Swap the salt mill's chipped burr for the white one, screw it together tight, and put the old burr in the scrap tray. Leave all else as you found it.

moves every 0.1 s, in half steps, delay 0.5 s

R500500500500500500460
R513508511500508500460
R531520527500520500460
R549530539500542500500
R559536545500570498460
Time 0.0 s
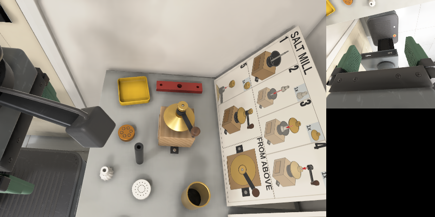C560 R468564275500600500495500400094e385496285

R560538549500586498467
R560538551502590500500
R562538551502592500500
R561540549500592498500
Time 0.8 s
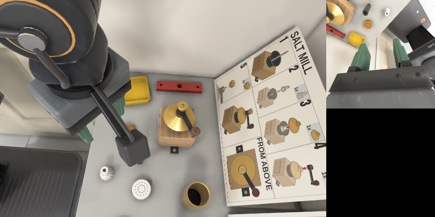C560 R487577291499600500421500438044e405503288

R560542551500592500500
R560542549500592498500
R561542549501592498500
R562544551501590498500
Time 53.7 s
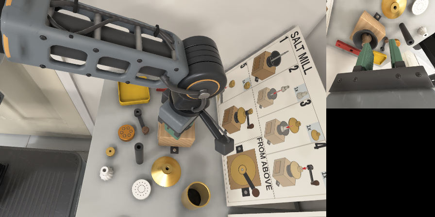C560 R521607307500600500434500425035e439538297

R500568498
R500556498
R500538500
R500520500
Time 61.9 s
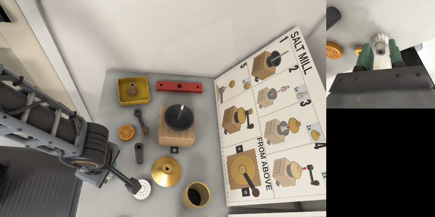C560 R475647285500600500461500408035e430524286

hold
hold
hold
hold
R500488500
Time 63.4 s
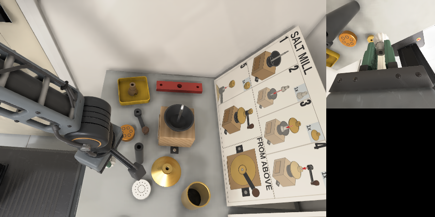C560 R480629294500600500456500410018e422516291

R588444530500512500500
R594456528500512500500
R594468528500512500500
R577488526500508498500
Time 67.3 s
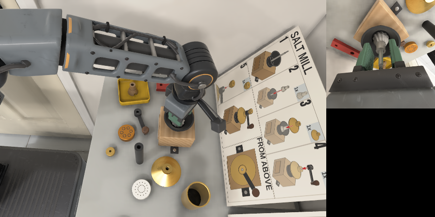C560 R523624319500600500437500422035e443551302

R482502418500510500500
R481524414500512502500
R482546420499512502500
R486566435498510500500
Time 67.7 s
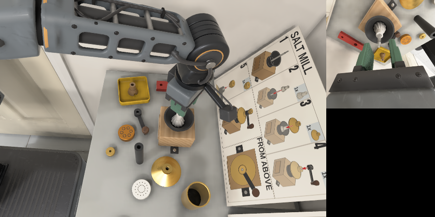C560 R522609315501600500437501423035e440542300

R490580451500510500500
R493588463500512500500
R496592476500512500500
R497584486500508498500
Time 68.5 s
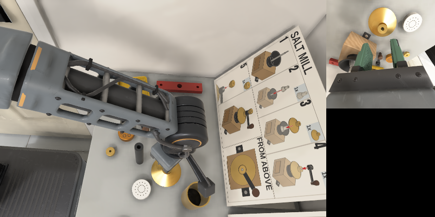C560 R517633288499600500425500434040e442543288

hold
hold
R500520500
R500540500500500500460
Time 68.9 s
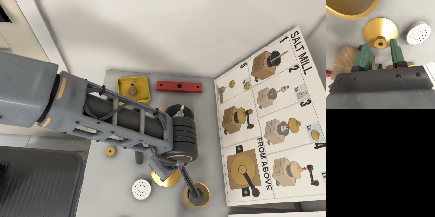C560 R516643287500600500423500436040e444548287

R500532500
hold
hold
hold
hold
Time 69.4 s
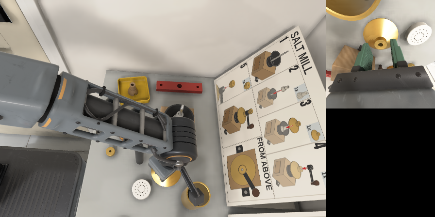C560 R516646288500600500423500436040e445551287

hold
hold
R500488500
R500472500
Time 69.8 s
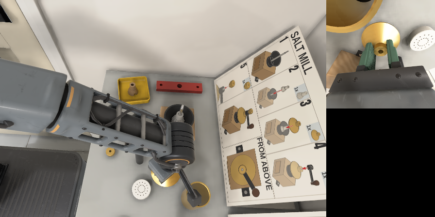C560 R516648288500600500423500436026e445552287

R500442502500502500500
R503414505500506500500
R505400511500508500500
R507398519500508502500
R511400528500508502500
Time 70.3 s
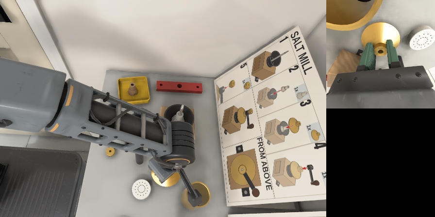C560 R516645288500600500423500436026e444550287

R513404538500508500500
R513414552500508500500
R514426566500508500500
R514450583500508500500
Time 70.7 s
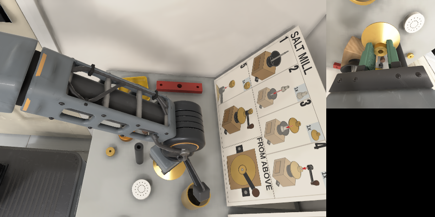C560 R518625290500600500420500440026e440539288

R512476590500508500500
R511500578
R509516553500502500500
R506514525
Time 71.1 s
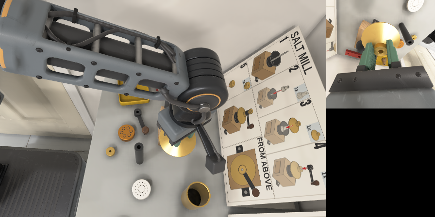C560 R521606301500600500417500445026e438536293

R502504508
hold
hold
R500504498
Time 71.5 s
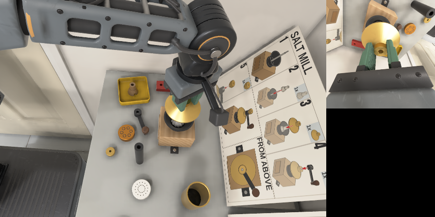C560 R523604318500600500414500448026e440543301

R500508498
R502516500
R502526500
R500532500
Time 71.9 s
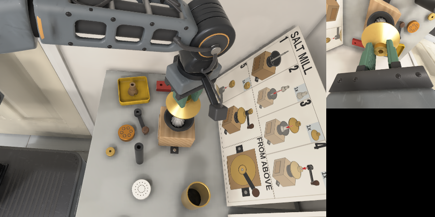C560 R523605319500600500414500448026e441544302

R498534500
R500540500
R500550500
R500548500
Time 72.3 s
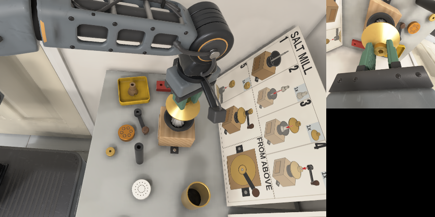C560 R523609319500600500414500448026e441546302

R500538500
R500520500
hold
hold
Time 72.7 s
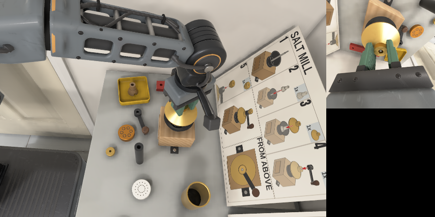C560 R523618319500600500414500448026e442549302

R500502500500500500514
hold
hold
hold
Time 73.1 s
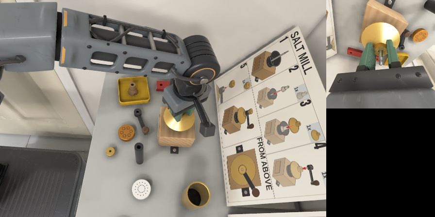C560 R523623319500600500414500448026e443551302

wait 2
R500488498
R500468498
R500450500
R500440500
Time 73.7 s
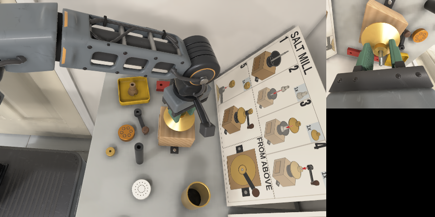C560 R523624319500600500414500448040e443551302

R487448507500500500496
R463464517500502500500
R437490530500506500500
R423514538500508500500
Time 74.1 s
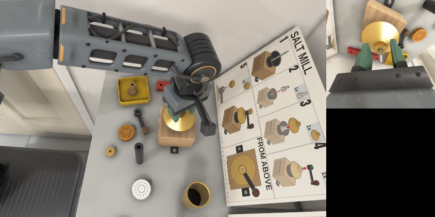C560 R523619318500600500414500448040e442548302

R419536539500508502500
R426554535500508502500
R437572528500508500500
R452582522500508500500
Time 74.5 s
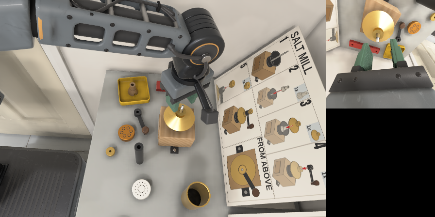C560 R518609321501600500414500449040e436536303

R465590517500508502500
R476596512500508500500
R485590506500508500500
R495568503
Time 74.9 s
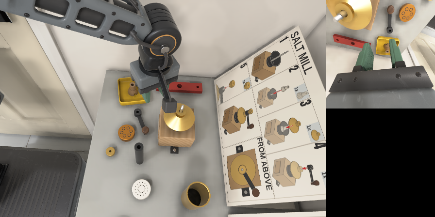C560 R501619329500600500411500455036e430528307

R499542502
R500516500
hold
hold
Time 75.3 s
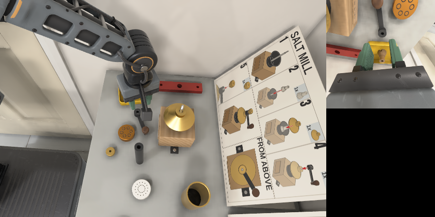C560 R494639333500600499408500461036e434535311

R500500500
R500514500
R500536500
R500540500
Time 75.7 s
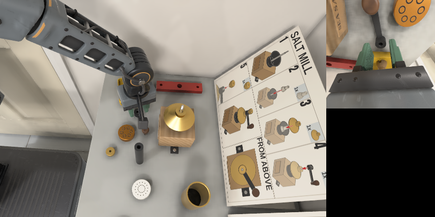C560 R494647333500600500408500462036e435539312

R500520500
hold
hold
R500500500500500500464
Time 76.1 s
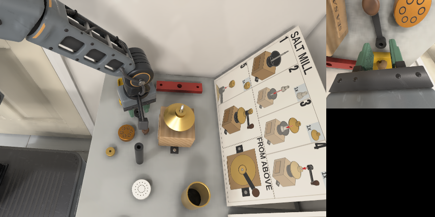C560 R494649333500600500408500462036e436541312

hold
hold
hold
hold
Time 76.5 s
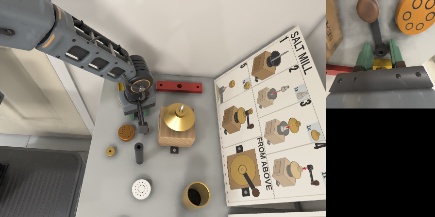C560 R494653333500600500408500462036e437543312

hold
hold
hold
R500488500
R500472500
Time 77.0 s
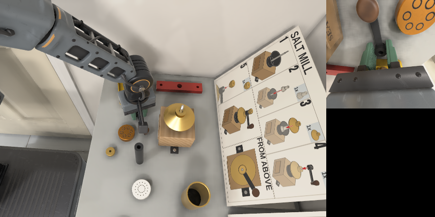C560 R494653333500600500408500462023e437543312

R502442500
R505414497
R513400493
R522400488
R535404483
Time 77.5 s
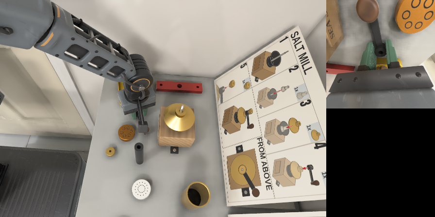C560 R494651333500600500408500462023e436541312

R544410479
R555420474
R567430469
R579448462
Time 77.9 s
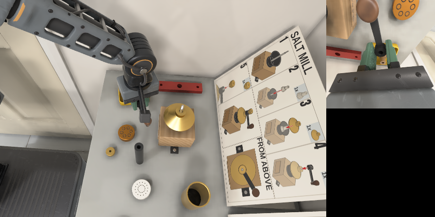C560 R497630332500600500408500462023e431530309

R583468461
R567496469
R542516479
R520516491
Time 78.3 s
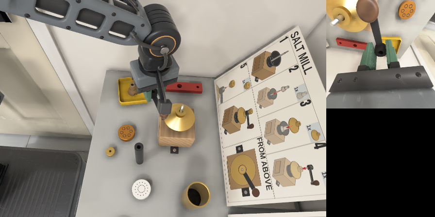C560 R508612326500600500408500462023e432530305

R505506497
hold
hold
R502504500
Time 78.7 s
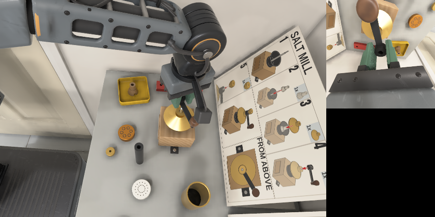C560 R522610319499600500408499462023e441545302

R502508501
R500516500
R500522500
R500524500
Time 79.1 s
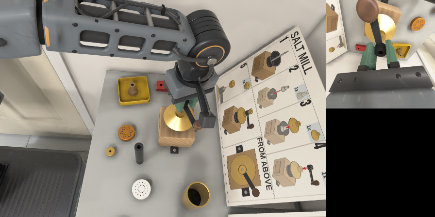C560 R523610319500600500408500462023e441546302

R500524500
R500526500
R500526500
R500516500
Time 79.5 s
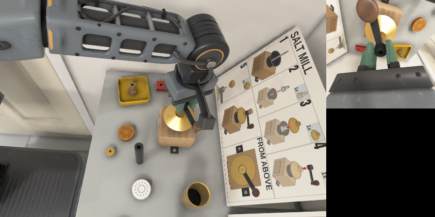C560 R523614319500600500408500462023e442547302

hold
hold
R500502500500498500513
hold
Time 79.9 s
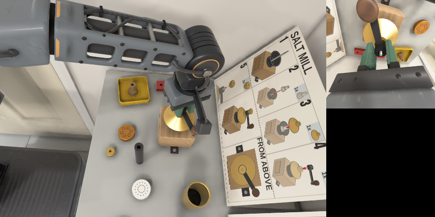C560 R523619319500600500408500462023e442550302

hold
hold
hold
hold
R500480500
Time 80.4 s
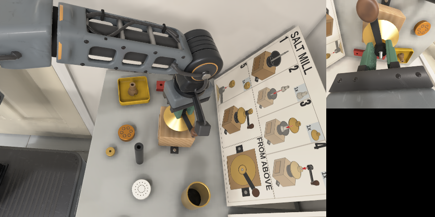C560 R523620319500600500408500461023e442550302

R500446500
R485436491500494500500
R463454476500480500500
R438484466500456500503
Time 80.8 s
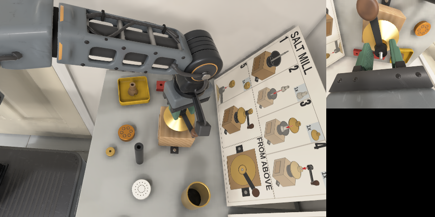C560 R523620319500600500408500461036e443550302

R417506463500428500500
R405518464500410500500
R401528465500404502500
R404538468499404502503
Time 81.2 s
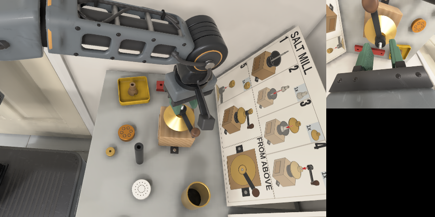C560 R521610317500600500410500457036e439539301

R410548471499406502503
R417558473499404502500
R430570474500404502500
R446584480500406500500
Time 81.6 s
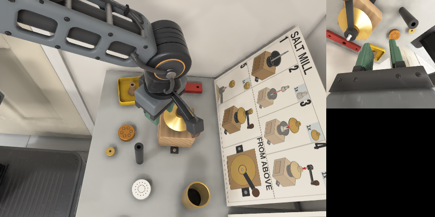C560 R503612309501600500447501415036e427520296

R464594486500408500500
R479590491498424500500
R491572496498456500500
R496546499500480500500
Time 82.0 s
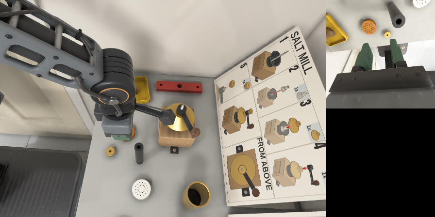C560 R484623303500600500517500401039e422516294

R500520500
R500502500500498500500
hold
hold
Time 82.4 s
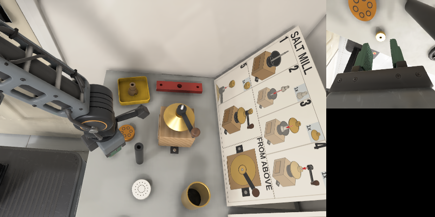C560 R477643300500600500570500429039e430523295

R500524500
R502542500500502500461
R502532500
hold
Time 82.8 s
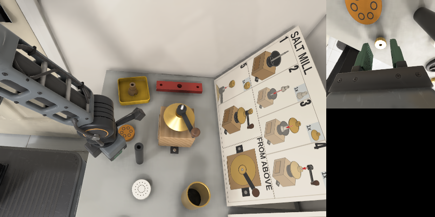C560 R476647300500600500574500433039e431525295

hold
hold
hold
hold
